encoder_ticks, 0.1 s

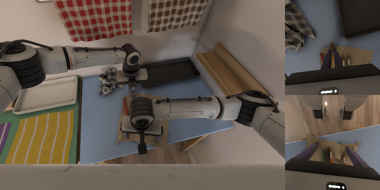R joints 56 14 -90 109 55 -93 101, 297 3 13, 1 0 -100, 11 99 0, 118. L joints 79 10 -104 67 86 -71 -115, 516 45 20, 0 0 -100, 11 -99 0, 11. Torso joints 377. Base. Head 0 56. Camera 141 0 574, 56 0 -83, 0 -100 0
2681,2209,1022,3292,2678,993,3193,118,2948,2163,861,2806,3031,1240,737,11,377,0,0,2048,2048,2684

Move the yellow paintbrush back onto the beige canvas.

2679,2210,1020,3291,2675,996,3193,118,2947,2161,862,2800,3032,1240,734,6,377,0,0,2048,2048,2684
